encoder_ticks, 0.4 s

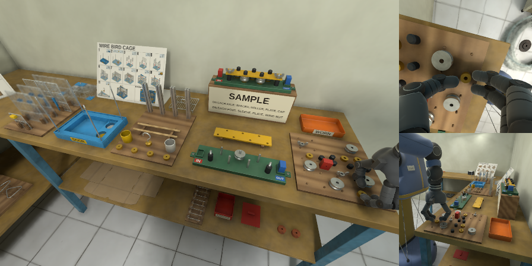R joints 126 56 -130 126 -72 10 -40, 601 -357 18, 0 0 -100, -96 -26 0, 24, tips 0 -24 159, 15 22 160, -15 22 160. Torso joints 581. Camera 133 23 544, 70 27 -67, 36 -93 -1
3479,2689,571,3487,1234,2158,1590,24,0,-24,159,15,22,160,-15,22,160,581

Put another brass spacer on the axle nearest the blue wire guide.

3468,2689,570,3486,1240,2147,1590,19,0,-23,159,15,21,161,-15,21,161,581
